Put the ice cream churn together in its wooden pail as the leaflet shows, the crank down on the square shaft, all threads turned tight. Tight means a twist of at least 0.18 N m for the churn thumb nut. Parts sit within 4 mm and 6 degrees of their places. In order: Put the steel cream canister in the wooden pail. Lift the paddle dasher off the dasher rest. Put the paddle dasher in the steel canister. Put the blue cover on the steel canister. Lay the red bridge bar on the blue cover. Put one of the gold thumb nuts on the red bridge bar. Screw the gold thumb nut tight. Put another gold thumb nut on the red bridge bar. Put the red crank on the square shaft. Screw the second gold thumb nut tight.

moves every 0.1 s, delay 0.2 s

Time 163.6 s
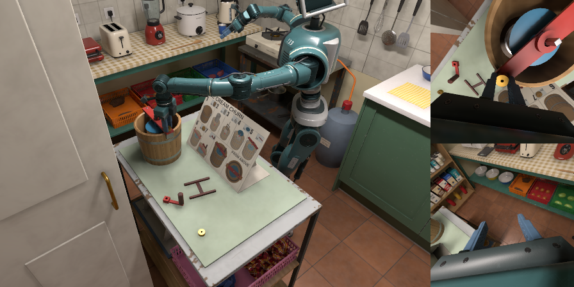C540 R512662681426565517522501598065e606645722 L448700511500600499537501593024e522642500

L501500499500518500500
L501500499500519500500
L501500499500514500500
L501500499500510500500
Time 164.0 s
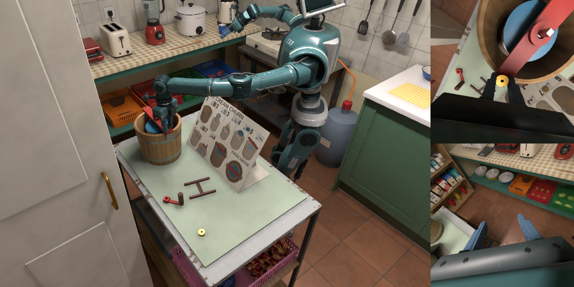C540 R512662681426565517522501598065e606645722 L448700511500600499554501584024e523642500

L501500499500508500500
L501500499500508500500
L501500499500508500500
L501500499500511500500
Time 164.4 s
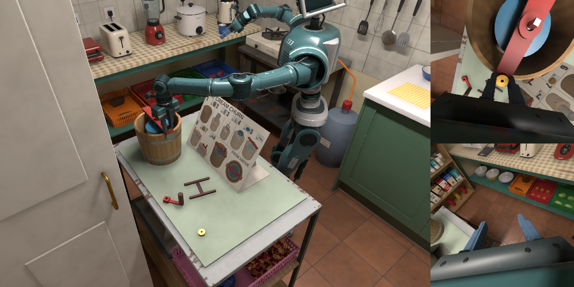C540 R512662681426565517522501598065e606645722 L448700511500600499570501572024e523642500

L500500499500518500500
L500500499500523500500
L500500499500525500500
L500500499500521500500
